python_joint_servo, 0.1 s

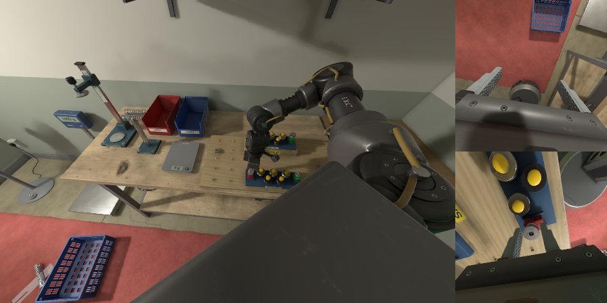R joints 86 53 -118 122 -65 -17 109, 364 -346 82, 0 0 -100, -73 69 0, 37. L joints -68 125 12 46 -48 47 143, 446 758 216, 2 1 -100, 79 -61 1, 110. Torso joints 907. Base. Head -32 52. Camera 89 -41 701, 54 -33 -78, -54 -84 -1
right.servo_j([1.502, 0.924, -2.054, 2.129, -1.129, -0.300, 1.905])
right.gripper.move(0.037)
left.servo_j([-1.187, 2.182, 0.218, 0.798, -0.837, 0.825, 2.502])
left.gripper.move(0.110)
torso.move(0.907)
base.move(0.000, 0.000, 0.000)
head.move(-0.565, 0.901)

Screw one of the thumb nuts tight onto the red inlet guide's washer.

right.servo_j([1.499, 0.926, -2.049, 2.128, -1.131, -0.301, 1.363])
left.servo_j([-1.183, 2.181, 0.218, 0.802, -0.839, 0.822, 2.502])
